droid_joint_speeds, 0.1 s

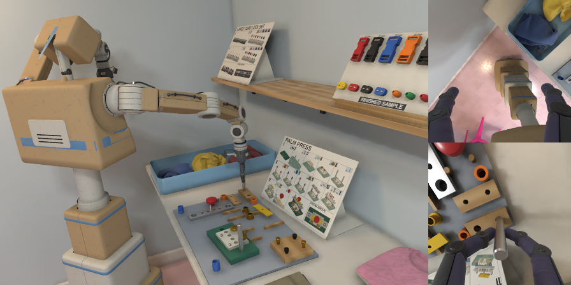R joints 74 41 -103 40 -64 10 74, 433 -499 854, 0 0 -100, 95 32 0, 10, tips 0 -13 145, 0 14 146. L joints 140 11 -112 87 -84 48 -111, 377 159 1252, 0 0 -100, 0 -100 0, 126, tips 0 75 146, 0 -74 147. Torso joints 601. Base. Camera -887 -1043 1497, 85 43 -30, 42 -90 -10

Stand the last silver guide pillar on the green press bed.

[0.18, 0.27, 0.15, 0.52, -0.22, -0.23, 0.15, 1.00, 0.000, 0.000, 0.000, 0.000, 0.000, 0.000, 0.00, 0.00, 0.00, 0.00, 0.00, 0.00, 0.00, 0.00, 0.000, 0.000, 0.000, 0.000, 0.000, 0.000, 0.000, 0.000, 0.000, 0.00]
